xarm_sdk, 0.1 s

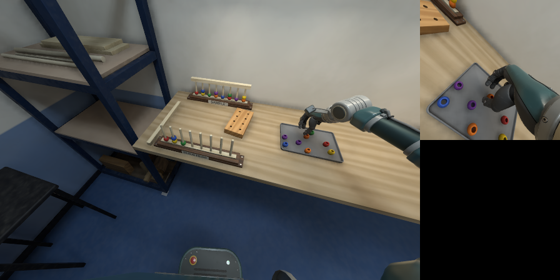R 620 -418 950, 0 -1 -100, 100 -8 0, 27, tips 15 26 124, 24 68 125, 7 68 125, -10 40 66, -22 39 59. Base. Camera 131 -2 1419, 65 4 -76, 5 -100 0
arm.set_servo_cartesian([620.3, -418.0, 949.7, -179.8, 0.3, 85.6])
arm.set_gripper_position(238)
arm.move_thumb(14.6, 25.9, 124.2)
arm.move_index(23.8, 67.6, 124.9)
arm.move_middle(6.6, 68.1, 125.2)
arm.move_ring(-9.7, 40.4, 66.3)
arm.move_little(-21.5, 39.1, 59.4)
base.move(0.0, 0.0, 0.0)

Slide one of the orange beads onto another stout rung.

arm.set_servo_cartesian([626.5, -452.3, 935.5, -180.0, 0.3, 86.0])
arm.move_thumb(14.8, 25.8, 124.2)
arm.move_index(23.8, 67.7, 124.9)
arm.move_ring(-9.7, 40.6, 66.3)
arm.move_little(-21.4, 38.7, 59.6)
base.move(0.0, 0.2, 0.0)
